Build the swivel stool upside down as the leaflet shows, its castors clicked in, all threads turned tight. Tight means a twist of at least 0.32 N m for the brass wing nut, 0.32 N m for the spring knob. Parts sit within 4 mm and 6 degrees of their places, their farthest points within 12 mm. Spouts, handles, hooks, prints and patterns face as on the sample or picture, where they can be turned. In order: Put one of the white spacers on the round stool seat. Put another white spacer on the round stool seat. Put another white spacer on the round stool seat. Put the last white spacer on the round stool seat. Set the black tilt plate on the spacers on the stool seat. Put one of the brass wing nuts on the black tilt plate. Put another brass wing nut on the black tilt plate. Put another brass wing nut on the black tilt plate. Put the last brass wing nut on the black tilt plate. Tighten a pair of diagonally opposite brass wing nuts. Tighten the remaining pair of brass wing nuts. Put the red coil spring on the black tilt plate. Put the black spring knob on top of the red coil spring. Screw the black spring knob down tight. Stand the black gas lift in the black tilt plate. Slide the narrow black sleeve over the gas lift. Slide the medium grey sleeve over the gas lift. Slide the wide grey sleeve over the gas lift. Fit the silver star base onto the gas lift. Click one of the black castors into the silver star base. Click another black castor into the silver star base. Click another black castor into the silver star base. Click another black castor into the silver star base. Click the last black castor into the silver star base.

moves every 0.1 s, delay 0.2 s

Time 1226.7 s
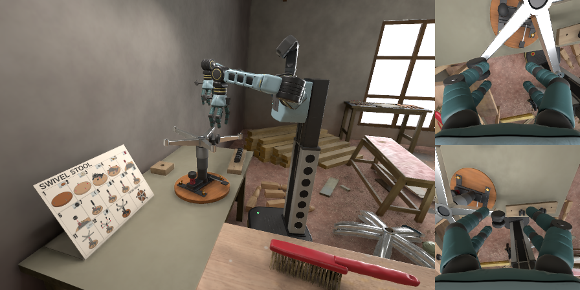C520 R490553592500600500528500596058t519463631i519537631m481537631r481464631e544518644 L509564502499600501547499588057t519536631i519463631m481463631r481537631e576521465

L526522578501522500500e473486519
L526527577501523499500e469485523
L526531576501523499500e464486529
L525535574501523499500e461490533
L524539572501523500500e458494540
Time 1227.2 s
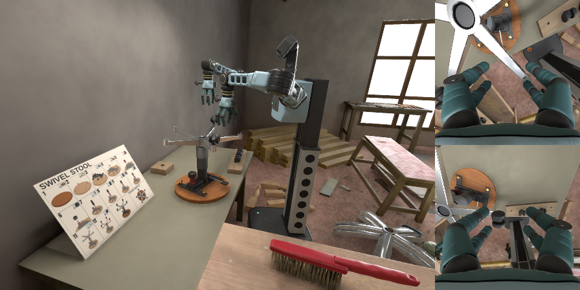C520 R490553592500600500528500596058t519463631i519537631m481537631r481464631e544518644 L518571532499600500572500570057t519536631i519463631m481463631r481537631e567515471

L524542570501523500500e457498544
L524545568501522500500e456503550
L523548567501522500500e457508555
L522551565501523500500e460514559
L522553563501523500500e464520561
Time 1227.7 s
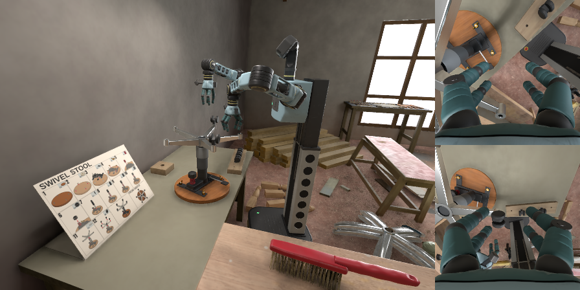C520 R490553592500600500528500596058t519463631i519537631m481537631r481464631e544518644 L527587559500600499589501545057t519536631i519463631m481463631r481537631e551512487

L521555562502523500500e469526564
L521558559502523500500
L520560557502523500500
L519562555501523500500
L518563552501522500500
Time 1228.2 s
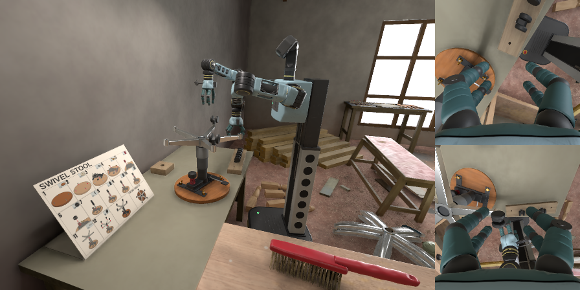C520 R490553592500600500528500596058t519463631i519537631m481537631r481464631e544518644 L535609583500600499599500516057t519536631i519463631m481463631r481537631e537520512

L516561547501521500500
L515556540502519500500
L511544530502515501500
L508531521502511501500
L505521510501506501500
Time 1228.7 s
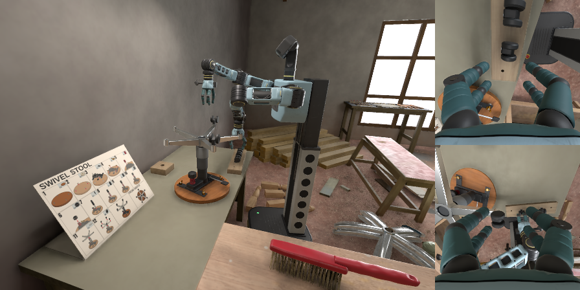C520 R490553592500600500528500596058t519463631i519537631m481537631r481464631e544518644 L541632602501600499599499487057t519536631i519463631m481463631r481537631e534536536

L502514503
L501509499
L500506498
L501504498
hold
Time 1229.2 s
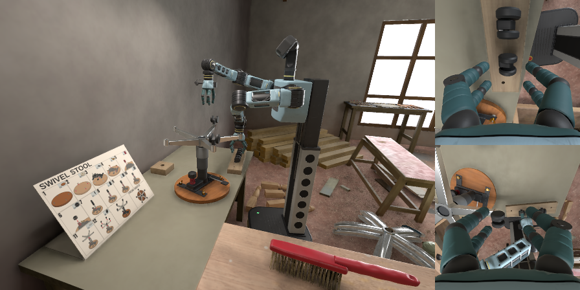C520 R490553592500600500528501596058t519463631i519537631m481537631r481464631e544518644 L543640606500600500598500480057t519536631i519463631m481463631r481537631e536543542

L501501499
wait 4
L500500499
hold
hold
L501500499
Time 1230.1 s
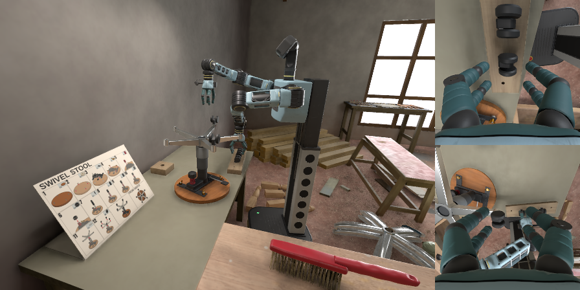C520 R490553592500600500528501596058t519463631i519537631m481537631r481464631e544518644 L543641605500600500598500480057t519536631i519463631m481463631r481537631e536544542

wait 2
L501505500
L501511500
L502519500
L502524499
L502525499
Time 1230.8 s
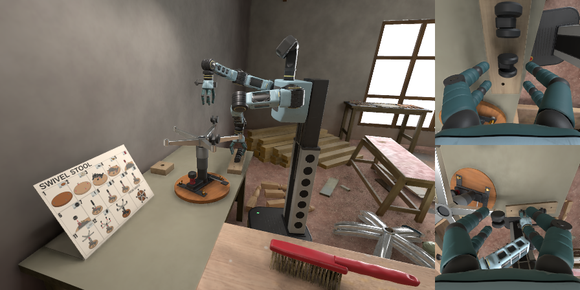C520 R490553592500600500528501596058t519463631i519537631m481537631r481464631e544518644 L543643605500600500598500480057t519536631i519463631m481463631r481537631e536545542

L501521500t500495500i500505500m500505500r500495500
L501516500
L501512500t500495500i500505500m500505500r500495500
Lt500495500i500505500m500505500r500495500
Lt500495500i500505500m500505500r500495500
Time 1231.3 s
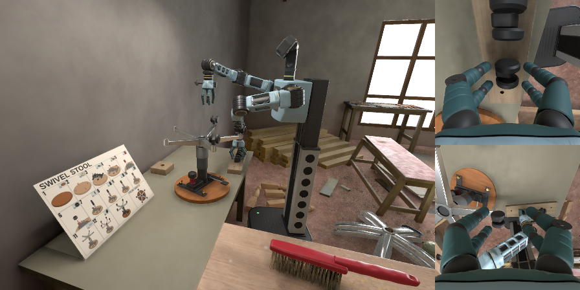C520 R490553592500600500528501596058t519463631i519537631m481537631r481464631e544518644 L543652605500600500598500480049t519532631i519467631m481466631r481533631e538550544

L501501499t500495500i500505500m500505500r500495500
Lt500495500i500505500m500505500r500496500
Lt500501500i500501500m500501500r500496500
Lt500494498i500511497m500511497r500490498
Lt500481494i500531489m500530489r500472490
Lt500469486i500545476m500545476r500457477
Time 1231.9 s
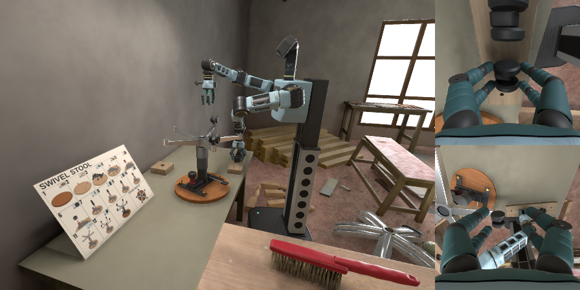C520 R490553592500600500528501596058t519463631i519537631m481537631r481464631e544518644 L543653605500600500598500480041t519527631i519471632m481471631r481528631e538552544

L501497500t500467485i500547472m500547473r500454473
L501493500
L501489500t500469486i500547472
L501486500
L501485500
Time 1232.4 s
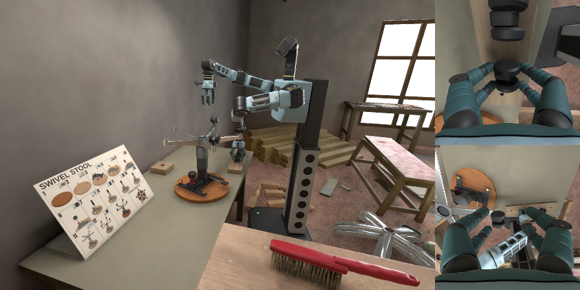C520 R490553592500600500528501596058t519463631i519537631m481537631r481464631e544518644 L543653605500600500598500480036t519525630i519473631m481473631r481526630e538551544

L501484500
L501483498500498500500
L500481495500496500500
L500477490500492500500
L499472485500489500500e494477483
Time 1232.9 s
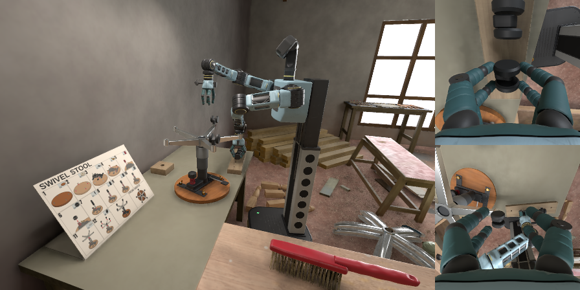C520 R490553592500600499528501596058t519463631i519537631m481537631r481464631e544518644 L543647605500600500598500480036t519525630i519473631m481474631r481526630e537548543

L499465477500485500500
L498455468500480500500
L498447460500476500500
L498440454500472500500
L498436450499470499500
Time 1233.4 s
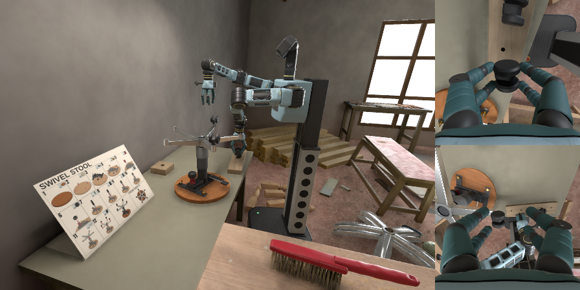C520 R490553592500600499528501596058t519463631i519537631m481537631r481464631e544518644 L542635598500600501600500496036t519525630i519473631m481474631r481526630e534538535

L498434449499470499500
L497434448499469499500
L497435448499469499500e529463436
L498435447499469499500e536467437
L498435448499469499500e541473439
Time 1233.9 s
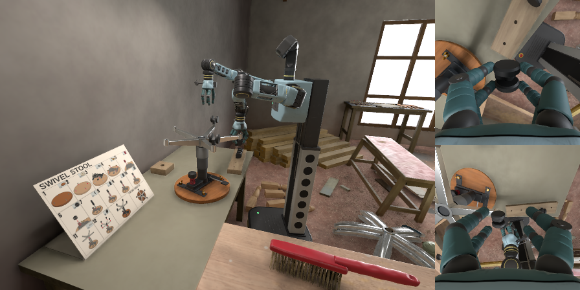C520 R490553592500600499528501596058t519463631i519537631m481537631r481464631e544518644 L540610579500600501594500535036t519525630i519473631m481474631r481526630e537521511

L498435448499469499500e546480441
L498435447499469499500e549487445
L498436447499469499500e551493450
L497436446499469499500e550499456
L498439448499471499500e547503463
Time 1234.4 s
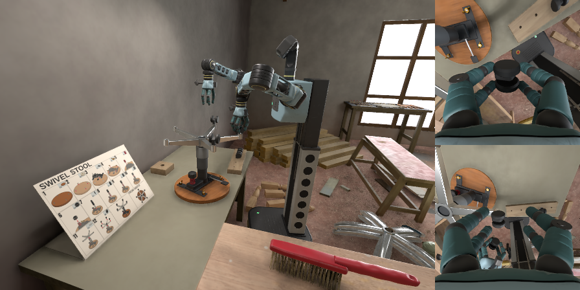C520 R490553592500600500528501596058t519463631i519537631m481537631r481464631e544518644 L538585558500600501571499571036t519525630i519473631m481474631r481526630e553511485

L498443451499473499500
L499454459499477499500
L499468469499483499500
L500482480499489499500
L501494490
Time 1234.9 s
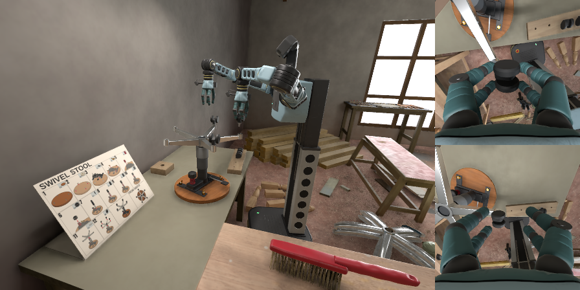C520 R490553592500600500528500596058t519463631i519537631m481537631r481464631e544518644 L537562538500600502538498592036t519525630i519473631m481474631r481526630e572512469

L502501496
L503504499
L503504500
L503503500
hold
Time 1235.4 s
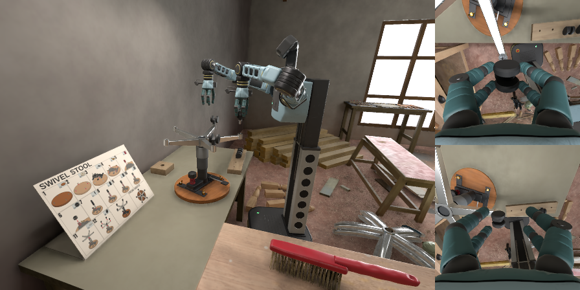C520 R490553592500600500528500596058t519463631i519537631m481537631r481464631e544518644 L537558533501600501529499596036t519525630i519473631m481474631r481526630e575514467

hold
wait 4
L502499502
hold
hold
hold
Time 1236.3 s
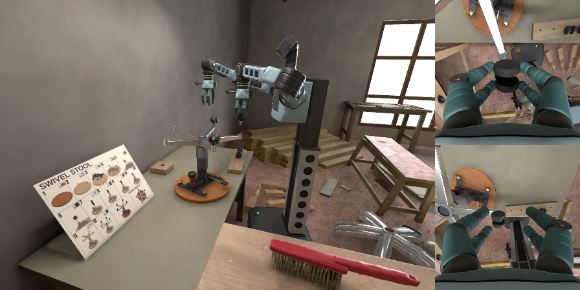C520 R490553592500600500528500596058t519463631i519537631m481537631r481464631e544518644 L537559532501600501529499596036t519525630i519473631m481474631r481526630e575515467

hold
L502505502
L502511502
L502519502499501500500
L501523502499501499500
L502525502
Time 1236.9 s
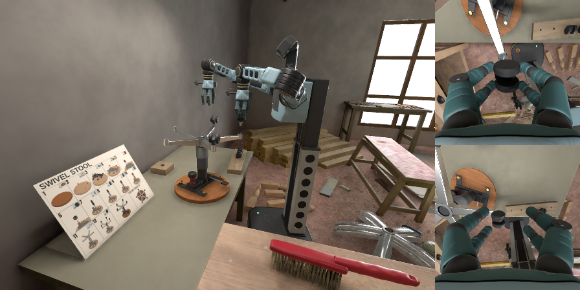C520 R490553592500600500528500596058t519463631i519537631m481537631r481464631e544518644 L538562533501600501529499596036t519525630i519473631m481474631r481526630e575515467

L502523502500501499500
L502519501t499470487i501547472m501546473r501455473
L502515501
L502514501
L502513501e499500501
